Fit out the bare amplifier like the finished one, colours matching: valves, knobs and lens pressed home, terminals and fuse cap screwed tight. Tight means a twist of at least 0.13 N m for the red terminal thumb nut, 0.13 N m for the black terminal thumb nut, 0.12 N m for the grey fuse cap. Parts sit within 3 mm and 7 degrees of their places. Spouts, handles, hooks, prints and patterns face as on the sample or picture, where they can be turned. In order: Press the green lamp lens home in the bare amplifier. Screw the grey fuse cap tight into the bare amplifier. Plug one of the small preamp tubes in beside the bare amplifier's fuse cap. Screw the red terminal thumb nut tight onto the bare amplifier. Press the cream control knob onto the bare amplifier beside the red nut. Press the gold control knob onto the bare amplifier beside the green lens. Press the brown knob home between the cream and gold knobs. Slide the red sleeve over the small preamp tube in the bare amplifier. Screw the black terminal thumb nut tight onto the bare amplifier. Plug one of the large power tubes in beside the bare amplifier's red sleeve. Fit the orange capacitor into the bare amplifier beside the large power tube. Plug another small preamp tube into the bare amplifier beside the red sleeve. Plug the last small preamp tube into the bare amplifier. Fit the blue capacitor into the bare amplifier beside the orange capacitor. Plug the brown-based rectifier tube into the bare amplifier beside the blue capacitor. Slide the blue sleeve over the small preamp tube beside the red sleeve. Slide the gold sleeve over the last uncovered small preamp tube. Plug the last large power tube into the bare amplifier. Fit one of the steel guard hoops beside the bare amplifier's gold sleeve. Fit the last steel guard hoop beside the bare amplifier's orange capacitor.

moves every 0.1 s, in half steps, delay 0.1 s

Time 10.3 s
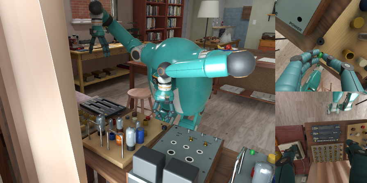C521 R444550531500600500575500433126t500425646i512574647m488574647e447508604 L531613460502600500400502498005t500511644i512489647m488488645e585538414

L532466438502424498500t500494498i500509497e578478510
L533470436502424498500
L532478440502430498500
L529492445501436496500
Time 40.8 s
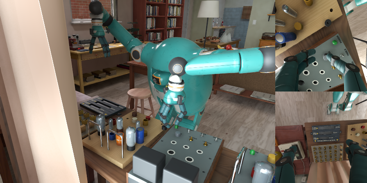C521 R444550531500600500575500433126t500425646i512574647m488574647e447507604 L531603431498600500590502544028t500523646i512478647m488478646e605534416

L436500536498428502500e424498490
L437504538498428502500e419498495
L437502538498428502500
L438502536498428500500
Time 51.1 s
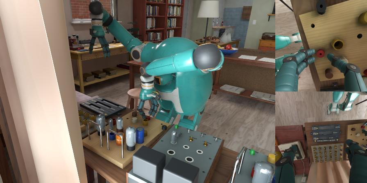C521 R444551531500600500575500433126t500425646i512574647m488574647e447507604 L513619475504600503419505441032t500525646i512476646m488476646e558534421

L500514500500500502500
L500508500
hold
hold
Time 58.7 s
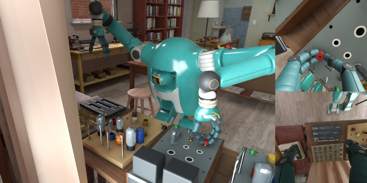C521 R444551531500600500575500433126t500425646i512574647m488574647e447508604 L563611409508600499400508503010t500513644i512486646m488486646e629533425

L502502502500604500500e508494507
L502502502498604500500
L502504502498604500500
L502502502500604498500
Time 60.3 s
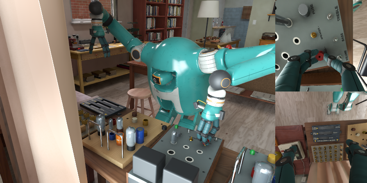C521 R444551531500600500575500433126t500425646i512574647m488574647e447507604 L565611410493600496582508557010t500513644i512486646m488486646e638532432

L498504500500500500500t500478489i500520490m500520491
L498502498502504498500t500492497i500507497m500507497
L498502498503502495500t500501500i500499500m500499500
L498502498505500495500t500502500i500498500m500498500
L496502499505496495500t500503500i500497500m500497500
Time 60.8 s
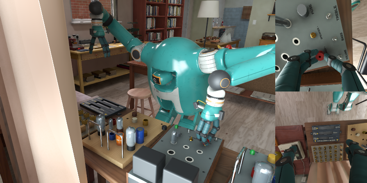C521 R444551531500600500575500433126t500425646i512574647m488574647e447507604 L564611410495600498583505555014t500515645i512484646m488484646e637532430

L496502499505488495500t500503500i500496500m500496500
L498500498503466497500t500506500i500494500m500493500
L498500498500440500500t500507501i500495501m500494501
L498500500500418500500m500497501
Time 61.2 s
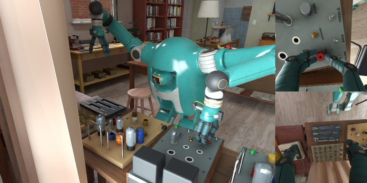C521 R444551531500600500575500433126t500425646i512574647m488574647e447507604 L564611409499600500572501569023t500520645i512480646m488480646e635533429

L498500500500406500500t500502501
L500500500500400500500
L500500500500398502500
L498500500500398502500
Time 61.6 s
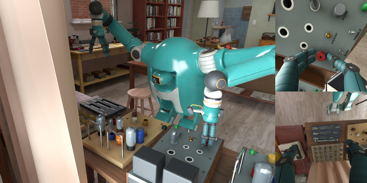C521 R444551531500600500575500433126t500425646i512574647m488574647e447507604 L564611409500600499509501600029t500523646i512478647m488478647e634533429

L498500500500400500500
L498500500500400500500
L498500500500398502500
L500500500500398502500
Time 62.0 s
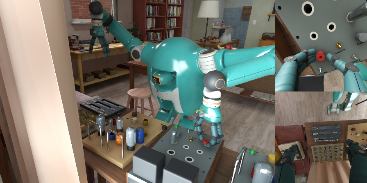C521 R444551531500600500575500433126t500425646i512574647m488574647e447507604 L563611409500600499446501584028t500523646i512478647m488478647e634533428

L500500498500398500500
L500500498500398500500
L500500498500398500500e496494499
L500500500500400500500
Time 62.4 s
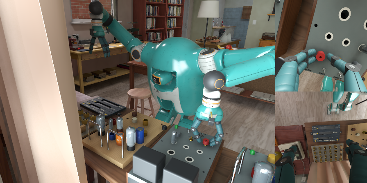C521 R444551531500600500575500433126t500425646i512574647m488574647e447507604 L563611409501600499403501523028t500523646i512478647m488478647e633534428

L500500498500400502500
L502502500500400502500
L502500498500398500500
L500500500500398500500
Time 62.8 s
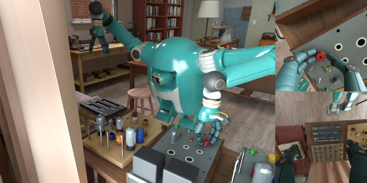C521 R444551531500600500575500433126t500425646i512574647m488574647e447507604 L563611409501600500413501450028t500523646i512478647m488478647e633533428

L500500500500398500500
L500500500500398500500
L502500500500400502500
L502500500500400502500
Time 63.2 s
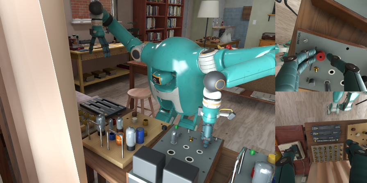C521 R444551531500600500575500433126t500425646i512574647m488574647e447507604 L563611409501600501473501404028t500523646i512478647m488478647e633534428

L502500500500398500500
L500500500500398500500
L500500500500400502500
L502500502500398502500
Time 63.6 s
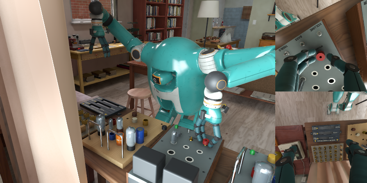C521 R444551531500600500575500433126t500425646i512574647m488574647e447507604 L564611409500600501547501412028t500523646i512478647m488478647e634534428

L502500502500400500500
L500500502500412500500
L498500500500428502500
L500500500500458502500
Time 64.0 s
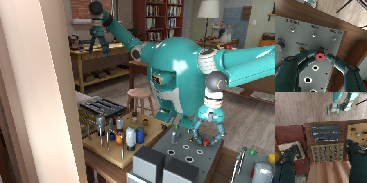C521 R444551531500600500575500433126t500425646i512574647m488574647e447507604 L564611409499600501594501465028t500523646i512478647m488478647e634534429

L500500500
hold
hold
Lt500494500i500505500m500505500
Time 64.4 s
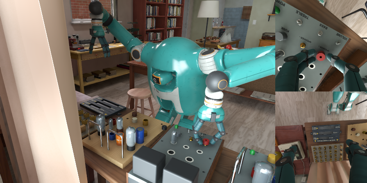C521 R444551531500600500575500433126t500425646i512574647m488574647e447507604 L564611409499600501598502483028t500523646i512478647m488478647e635534429

hold
Lt500494500i500505500m500505500
Lt500494500i500505500m500505500
Lt500499500i500505500m500505500
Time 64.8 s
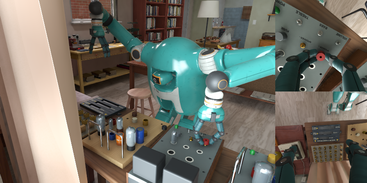C521 R444551531500600500575500433126t500425646i512574647m488574647e447507604 L564611409499600501598501483018t500518646i512482647m488482647e635534429

Li500505500m500505500
Lt500500499i500503500m500501500
Lt500484493i500509496m500509496
Lt500472486i500518492m500518492
Lt500464479i500525487m500525487
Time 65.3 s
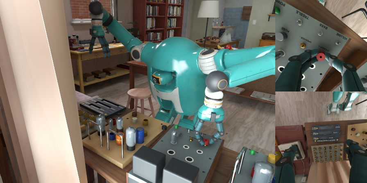C521 R444551531500600500575500433126t500425646i512574647m488574647e447507604 L564611409499600501598502483014t500517646i512486647m488486647e635534429

L500498500500516500500
L498498500500544500500t500467480
L498498500500572498500
L498498500500590498500
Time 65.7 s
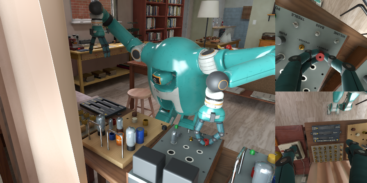C521 R444551531500600500575500433126t500425646i512574647m488574647e447507604 L564611409499600501595502468010t500514645i512487646m488487646e635534429

L498498500500600500500
L498498500500604500500
L498498500500604498500
L498498500500604498500
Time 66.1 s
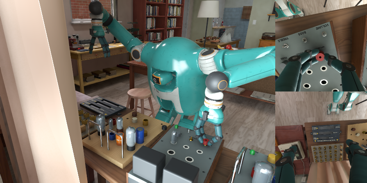C521 R444551531500600500575500433126t500425646i512574647m488574647e447507604 L564611409500600502542502409010t500514645i512487646m488487646e634534428

L500498500500604498500
L500498502500604498500
L500498502500604500500
L500498502500602500500
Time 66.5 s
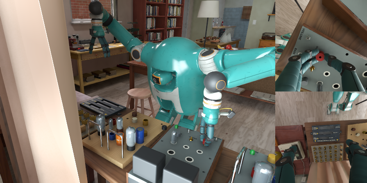C521 R444551531500600500575500433126t500425646i512574647m488574647e447507604 L563611409501600501466502406010t500514645i512487646m488487646e633535427

L500498502498602498500
L502500500498602498500
L502498500500604498500e500492502
L502498500500604498500
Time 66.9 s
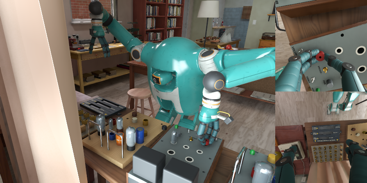C521 R444551531500600500575500433126t500425646i512574647m488574647e447507604 L563611409501600500415501448010t500514645i512487646m488487646e633535427

L502500500500604500500
L502498500500602500500
L502498500498602498500
L502500498498602498500
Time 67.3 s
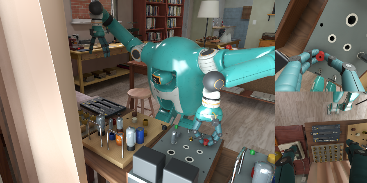C521 R444551531500600500575500433126t500425646i512574647m488574647e447507604 L563611409501600499405501532010t500514645i512487646m488487646e633534428

L503498497500604500500
L503498497500602500500t500468481i500525487
L502500498500602500500
L501500496500602498500
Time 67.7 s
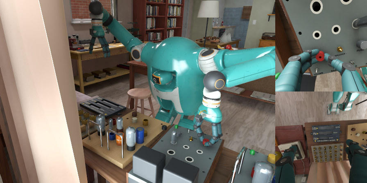C521 R444551531500600500575500433126t500425646i512574647m488574647e447507604 L563611410500600499447501585010t500514645i512487646m488487646e634534428

L501498496498604500500
L501498496498602500500
L499500496500602500500
L499500496500602498500
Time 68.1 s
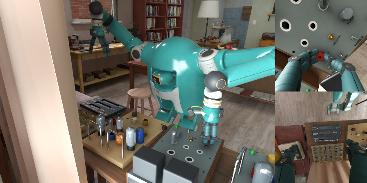C521 R444551531500600500575500433126t500425646i512574647m488574647e447507604 L564611410499600499521501598010t500514645i512487646m488487646e635534429

L499498496500596500500
L499498496500584500500
L497500497498560500500
L498500498498528500500
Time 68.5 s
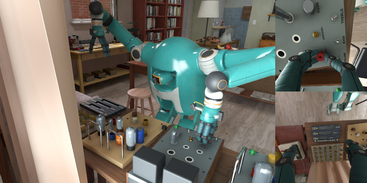C521 R444551531500600500575500433126t500425646i512574647m488574647e447507604 L564611409499600500583501556010t500514645i512487646m488487646e635535429

hold
hold
L498498498500502500500t500475487i500519491m500519491
L498498498500504500500t500491497i500507498m500507498
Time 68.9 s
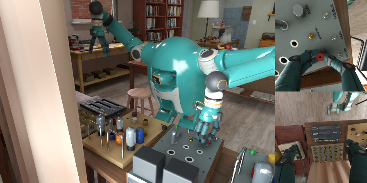C521 R444551531500600500575500433126t500425646i512574647m488574647e447507604 L564611409499600500587501550010t500514645i512487646m488487646e635534429

Lt500501500i500499500m500499500
L498498498t500502500i500498500m500498500
L500498498500496500500t500502500i500497500m500497500
L500498498500490500500t500503499i500496500m500496500
